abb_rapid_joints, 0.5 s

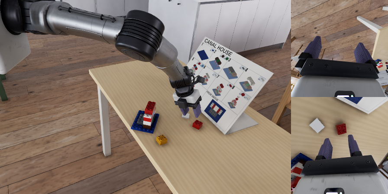R joints 81 122 -123 96 60 -41 28, 73 -776 78, 2 -40 -92, -55 -77 32, 46. L joints 82 41 -74 106 85 -97 -113, 521 177 300, 7 -6 -100, 7 -100 7, 94. Torso joints 381. Base. Camera -675 -606 640, 83 3 -56, 6 -100 5
T_ROB_R: MoveAbsJ [80.7,121.6,-123.0,96.1,59.7,-40.8,28.4], vmax, fine, tool0;
T_ROB_R: g_MoveTo 46.4;
T_ROB_L: MoveAbsJ [81.7,41.4,-73.6,106.3,84.9,-97.2,-112.7], vmax, fine, tool0;
T_ROB_L: g_MoveTo 94.0;
Set_torso [381.4];
Set_base [0.0,0.0,0.0];

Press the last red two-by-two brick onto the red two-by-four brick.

T_ROB_R: MoveAbsJ [84.0,119.3,-128.2,91.8,55.2,-37.7,33.6], vmax, fine, tool0;
